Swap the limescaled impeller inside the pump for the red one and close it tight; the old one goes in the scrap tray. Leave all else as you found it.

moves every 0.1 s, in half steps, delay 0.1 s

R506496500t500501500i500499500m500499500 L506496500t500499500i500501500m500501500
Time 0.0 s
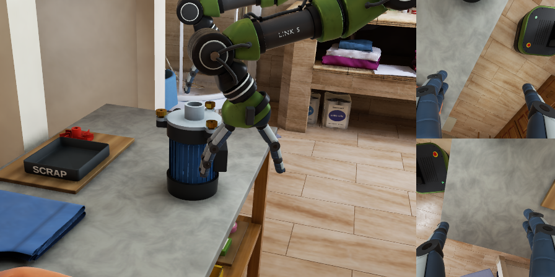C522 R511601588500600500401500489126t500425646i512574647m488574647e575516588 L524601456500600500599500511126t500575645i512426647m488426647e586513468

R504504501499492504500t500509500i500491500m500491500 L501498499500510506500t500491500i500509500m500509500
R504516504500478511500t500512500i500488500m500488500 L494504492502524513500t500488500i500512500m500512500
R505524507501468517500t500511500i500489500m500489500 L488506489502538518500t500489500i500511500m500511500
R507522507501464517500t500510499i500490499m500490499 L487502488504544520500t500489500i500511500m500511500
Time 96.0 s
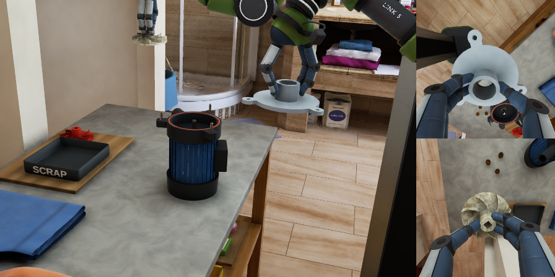C522 R462561605501600500476500403017t500484644i512518646m488519646e534534559 L546567478500600500408500462037t500527644i512472646m488472647e632549450

R442468637501540501500
R449472624501536501500 Lm500527490
R458474605501530501500
R475482566501520501500
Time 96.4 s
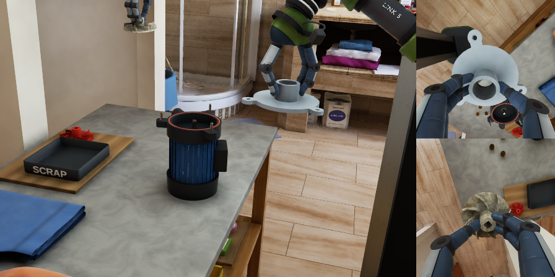C522 R453556627501600500456500410017t500484644i512518646m488519646e520518572 L546567478500600500408500462037t500527644i512472646m488472647e632549450

R489488533
hold
hold
hold
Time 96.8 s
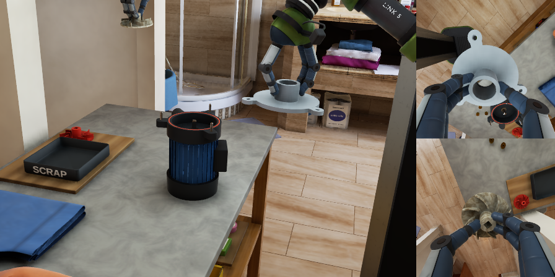C522 R451555631501600500452500412017t500484644i512518646m488519646e518514575 L546567478500600500408500462037t500527644i512472646m488472647e632549450

Rt500522490i500480491m500478491
hold
B500500501
B498499508
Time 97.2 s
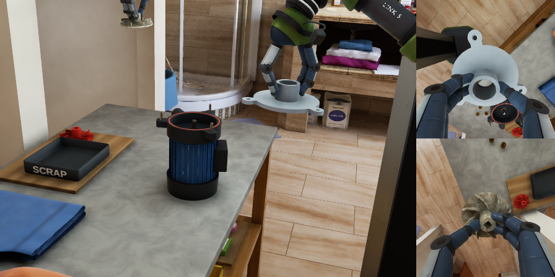C522 R451555631500600500452500412017t500484644i512518646m488518646e517514575 L546567478500600500408500462037t500527644i512472646m488472647e632549450

B495497521
B491495536
B488493550
B486491561
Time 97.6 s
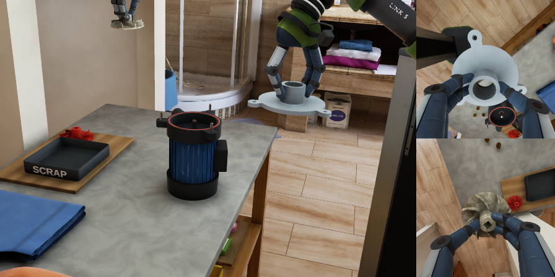C522 R441555617500600500460500408017t500484644i512518646m488518646e513514567 L550567474500600500412500453037t500527644i512472646m488472647e639549454

B484489569
B483488574
R503498500 B482488577
B483489575
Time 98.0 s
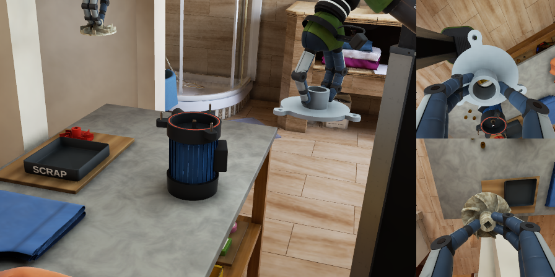C522 R425555584500600500480500402017t500484644i512518646m488518646e505514550 L561567466500600500423500436037t500527644i512472646m488472647e652549465

B484490569
B486491561
B489492550
B492495536
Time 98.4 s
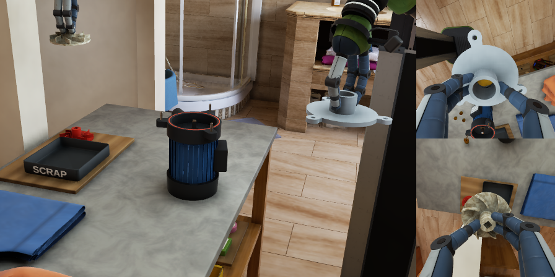C522 R417555553500600500498500400017t500484644i512518646m488518646e502514533 L572567461500600500436500423037t500527644i512472646m488472647e661549476

B495497520
hold
hold
hold
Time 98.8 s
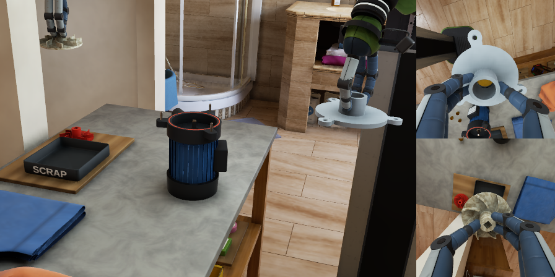C522 R415555547500600500502500400017t500484644i512518646m488518646e501514530 L574567460500600500439500421037t500527644i512472646m488472647e663549478

hold
R504498501 L504500501
R504506501e497506500 L503506503e497508500
R504518501e497518500 L503518503e496520499
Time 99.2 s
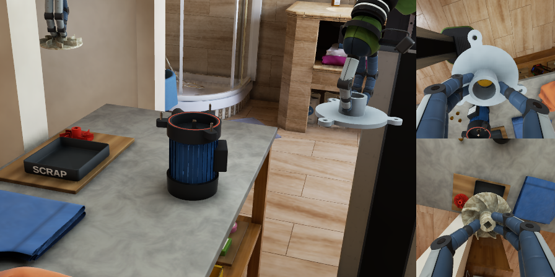C522 R416556546500600500502500400017t500484644i512518646m488518646e501514530 L574568460500600500439500421037t500527644i512472646m488472647e663549478

R504532501e497532500 L503532500e494536500
R504544501e497544500 L503546500e497546500
R503556500e497550500 L503558500e500552500
R503560500e497552500 L503562500e501554501
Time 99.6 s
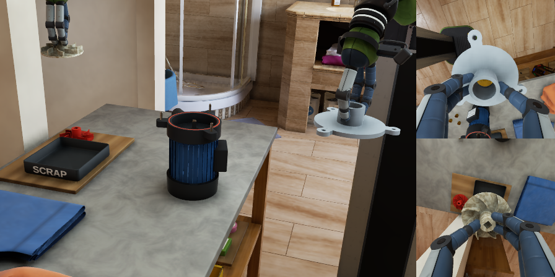C522 R416563547500600500502500400017t500484644i512518646m488518646e502521530 L574575460500600500439500421037t500527644i512472646m488472647e663556478

R504560501e497552500 L504560501e500554500
R504554501e497552500 L504556501e499554499
R503552503t500521491i500480491m500478490e497552500 L503554503e497554500
R503552503e497552500 L501552501e497554500
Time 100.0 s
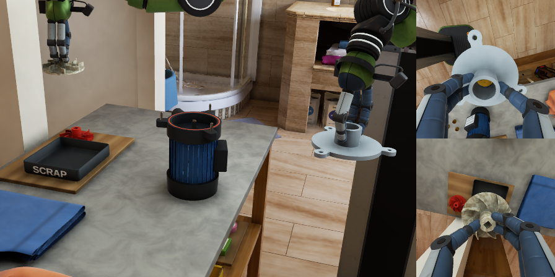C522 R416573547500600500502500400017t500484644i512518646m488518646e502530530 L574585460500600500439500421037t500527644i512472646m488472647e664565478

R503548503e497550500 L501550501e494554500
R503550500e497550500 L503550500e496554499
R503550500e497552500 L503552500e497554500
R503552500e499552499 L503552500e497554500
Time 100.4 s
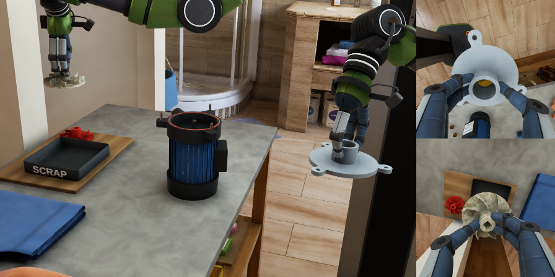C522 R416582547500600500502500400017t500483645i512517645m488518646e502539530 L574594460500600500439500421037t500527644i512472646m488472647e664574478

R504548501e497552500 L503550500e496554499
R504550501e497552500 L504552501e497554500
R504548501e497552500 L504550501e496554499
R504550501e497552500 L503552503e497554500
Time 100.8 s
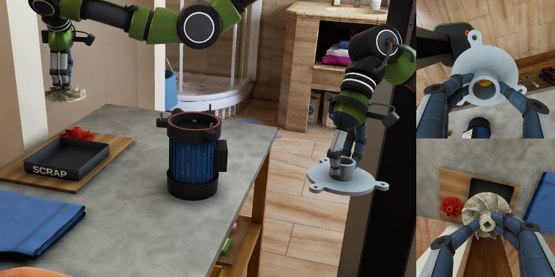C522 R416591547500600500502500400017t500483645i512517645m488518646e502548530 L574603460500600500439500421037t500527644i512472646m488472647e664583478

R504550501e497550500 L501552501e496554499
R503550500e497550500 L501550501e496552499
R503550500e497550500 L503550500e496552499
R503544500e497550500 L503544500e494552500
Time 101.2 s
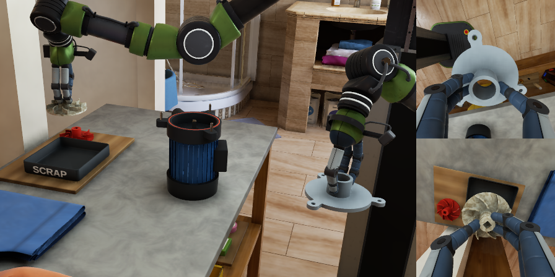C522 R416600547500600500502500400017t500483645i512517645m488518646e502557530 L574612460500600500439500421037t500527644i512472646m488472647e664592478

R504534501e496546499 L503536500e490550499
R503520503e497532500 L503522500e492536500
hold
hold
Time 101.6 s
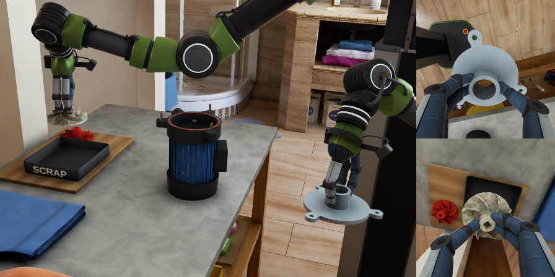C522 R416605547500600500502500400017t500483645i512517645m488518646e501564530 L574617460500600500439500421037t500527644i512472646m488472647e663599478

hold
R501532493
R498568487497500500500
R498606482494500500500
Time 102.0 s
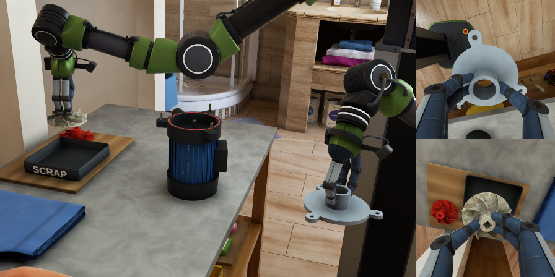C522 R415610546500600500502500400017t500483645i512517645m488518646e501564530 L574617460500600500439500421037t500527644i512472646m488472647e663599478

R496620483
R498614487
R501598493 L503498503
R503570497499500501500
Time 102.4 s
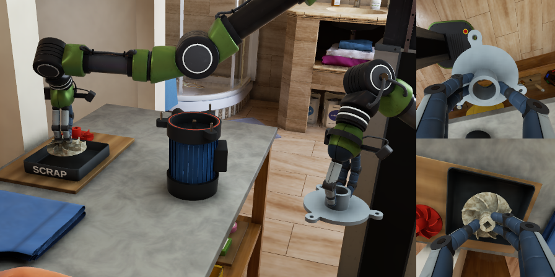C522 R414629543501600498502498400017t500483645i512517645m488518646e500563529 L574617460500600500439500421037t500527644i512472646m488472647e663599478

R506548500
R504524501 Lt500472489i500527490
hold
hold
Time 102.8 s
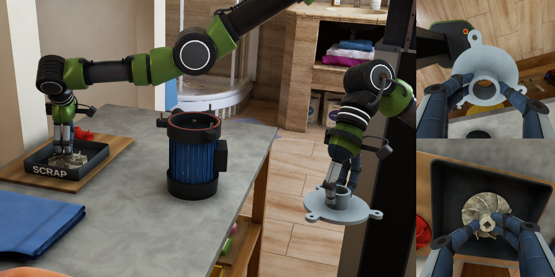C522 R414635543500600497502497400017t500483645i512517645m488518646e500561530 L574617460500600500439500421037t500527644i512473646m488472646e663599478

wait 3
Rt500512496i500490497m500489496
Rt500499500i500499500m500499500
Rt500499500i500501500m500501500
R504500501t500498500i500503500m500502500
Rt500497500i500504500m500504500
Rt500491500i500508500m500508500
Rt500488500i500510500m500512500
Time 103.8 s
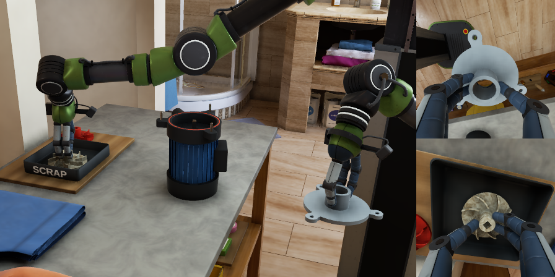C522 R414636543500600497502497400025t500479645i512521646m488522646e500561530 L574617460500600500439500421037t500527644i512473646m488472646e663599478

R503496500m500508500
Rt500495500m500504500
hold
R502482504500498500500
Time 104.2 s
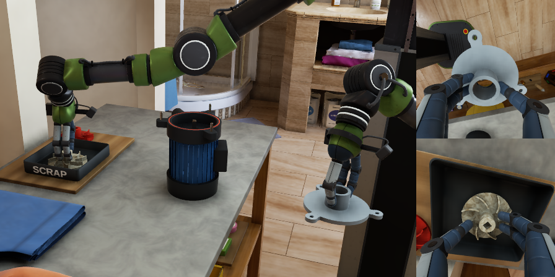C522 R414636543500600497502497400044t500469645i512530646m488530646e500561530 L574617460500600500439500421037t500527644i512473646m488472646e663599478

R502456510500496500500
R499444537500486500500
R493452578501468501500
R489470618501452501500
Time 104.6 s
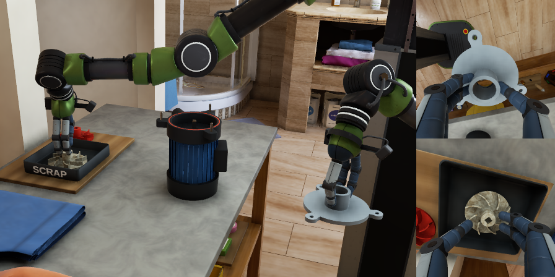C522 R414630546500600498506498400045t500469645i512530646m488530646e501564532 L574617460500600500439500421037t500527644i512473646m488472646e663599478

R485482641501442501500
R484488648501438501500
R484490648503436503500
R486494636503440503500
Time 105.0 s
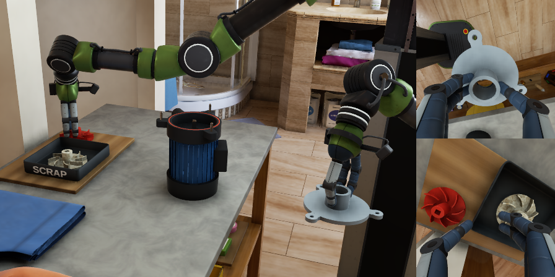C522 R411627569501600498538498408045t500469645i512530646m488530646e503565543 L574617460500600500439500421037t500527644i512473646m488472646e663599478

R489502615503450503500
R494508581503464503500
R498506544
R501502517500492503500
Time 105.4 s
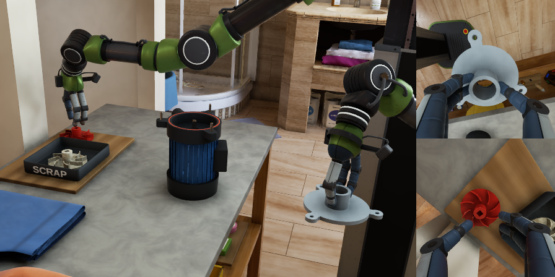C522 R409627587501600500562499422045t500469645i512530646m488530646e503563551 L574617460500600500439500421037t500527644i512473646m488472646e663599478

hold
hold
hold
hold
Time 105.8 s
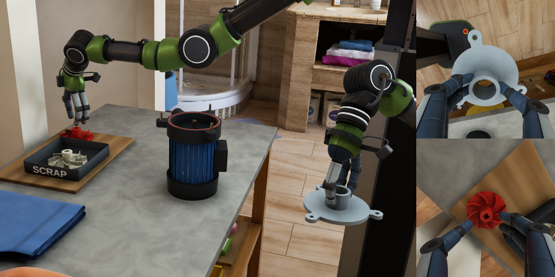C522 R409628588500600500564500423045t500469645i512530646m488530646e503563552 L574617460500600500439500421037t500527644i512473646m488472646e663599478

hold
hold
R506496500
hold
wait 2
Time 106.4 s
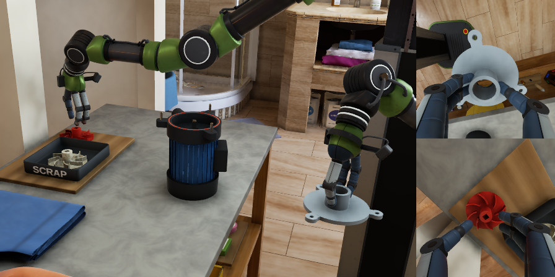C522 R409628588500600500563500423045t500469645i512530646m488530646e504564551 L574617460500600500439500421037t500527644i512473646m488472646e663599478

R501496501
hold
R501500501t500504500i500497500m500496500
R501518501t500505500i500496500
R500538500500498500500m500495500
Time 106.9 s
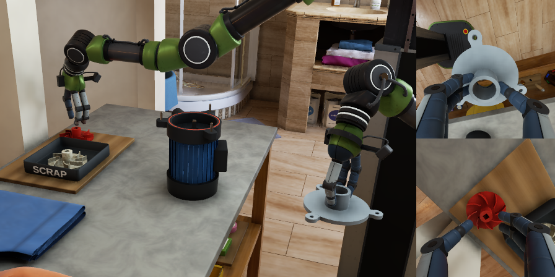C522 R409628588500600500563500423040t500471645i512528646m488528646e503563552 L574617460500600500439500421037t500527644i512473646m488472646e663599478

R500546500t500505500i500496500m500496500
R501542501t500505500i500496500m500496500
R501524501t500505500m500496500
Rt500505500i500496500m500496500 Lt500472490m500528489
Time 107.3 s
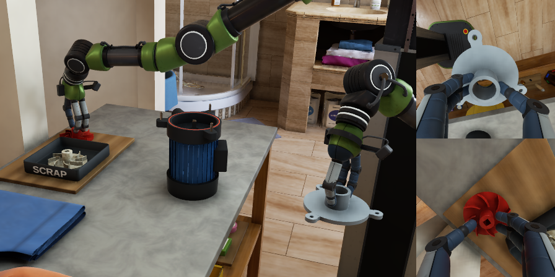C522 R409636588500600500564500423029t500477645i512524646m488523646e501560552 L574617460500600500439500421037t500527644i512473646m488472646e663599478

Rt500505500m500496500
Rt500505500i500497501m500496500
Rt500505500i500497501m500496500
Rt500499500i500496500m500499500
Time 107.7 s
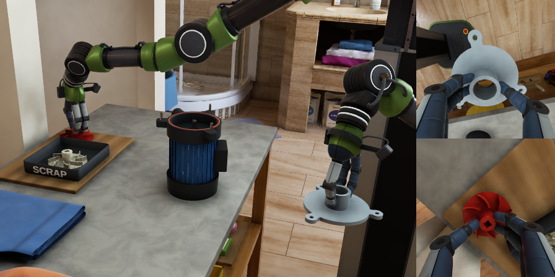C522 R408636588500600500564500423021t500482646i512521647m488520647e501560552 L574617460500600500439500421038t500528645i512473646m488473646e663599478

Rt500499500i500495500m500501500
R504494501t500510496i500493498m500493498
R504470501t500521491i500488495m500486495
R504442496t500518493i500490496m500488496
R503414479500498500500i500487495m500487495
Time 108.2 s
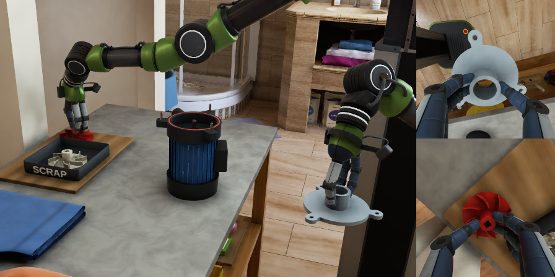C522 R409634588500600500564500423018t500484644i512519647m488519646e502562552 L574617460500600500439500421038t500528645i512473646m488473646e663599478

R504400452500494500500t500517493i500486495m500485495
R505394421500490500500t500519492i500484494m500483494
R504394395500486500500t500521490i500482493m500482493
R505396379500482500500t500523488i500480492m500480492
